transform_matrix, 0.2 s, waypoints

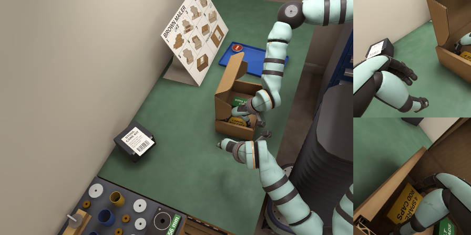R 436 52 18, 0 0 -100, 100 4 0, 81, tips 13 -7 104, 18 87 105, 3 88 105. L 403 228 122, -4 -35 -94, -100 10 0, 36, tips 12 -15 105, 18 -63 105, 3 -63 105. Base. Camera 273 698 996, 34 -49 -81, -90 -41 -13
right matrix: -0.037 0.999 0.000 0.436 0.999 0.037 -0.004 0.052 -0.004 0.000 -1.000 0.018; gripper: 0.081; thumb: 0.013 -0.007 0.104; index: 0.018 0.087 0.105; middle: 0.003 0.088 0.105
left matrix: -0.092 -0.995 -0.036 0.403 -0.933 0.098 -0.346 0.228 0.348 0.001 -0.938 0.122; gripper: 0.036; thumb: 0.012 -0.015 0.105; index: 0.018 -0.063 0.105; middle: 0.003 -0.063 0.105
base: 0.000 0.000 0.000

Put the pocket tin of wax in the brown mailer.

right thumb: 0.013 -0.009 0.104; middle: 0.003 0.087 0.105
left matrix: -0.092 -0.995 -0.035 0.403 -0.933 0.098 -0.346 0.228 0.347 0.001 -0.938 0.122; gripper: 0.035; index: 0.018 -0.064 0.105
